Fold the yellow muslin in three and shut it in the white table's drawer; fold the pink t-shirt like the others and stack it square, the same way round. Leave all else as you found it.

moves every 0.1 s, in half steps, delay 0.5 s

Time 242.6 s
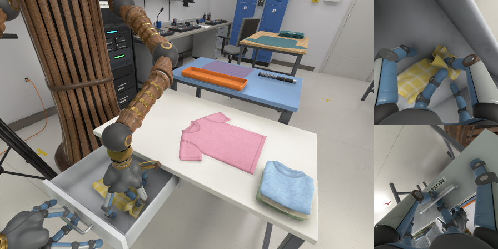C534 R419652327540563567533422554000t500492678i615500677m498505675r384500677e338569363 L454659355501600500587499450000t500543679i576500679m500524651r425500679e478555452

hold
hold
Lm500493504
Lm500489511
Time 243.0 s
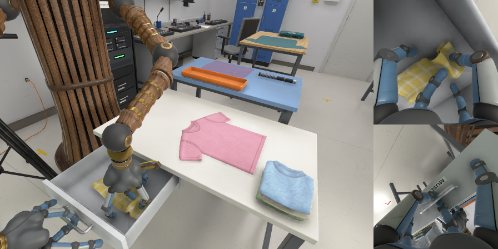C534 R419652327540563567533422554000t500492678i615500677m498505675r384500677e338569363 L454659355501600500587500450016t500559679i576500679m500524651r425500679e478555452

Lm500494502r500500499
Lm500494502
Lm500494502
Lm500493503r499500500
Lm500492504
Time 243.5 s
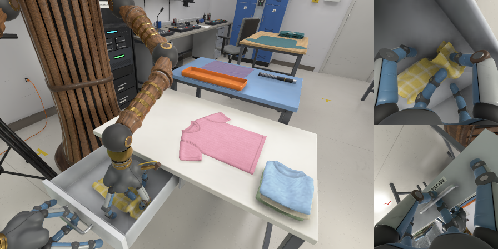C534 R419652327540563567533422554000t500492678i615500677m498505675r384500677e338569363 L454659355501600500587499450019t500560679i576500679m500520653r425500679e478555452

Lm500492504r500500501
Lm500491505
Lm500491505
Lm500490505
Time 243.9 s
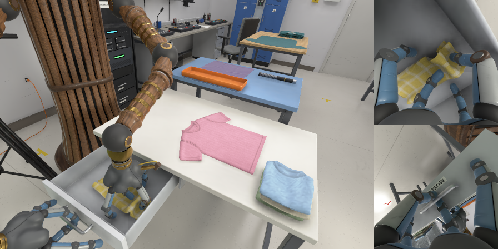C534 R419652327540563567533422554000t500492678i615500677m498505675r384500677e338569363 L454659355501600500587499450028t500559679i576500679m500512658r426500678e478555452

Lm500490505
Lm500490505r500500499
Lm500490505
L499500504m499490505
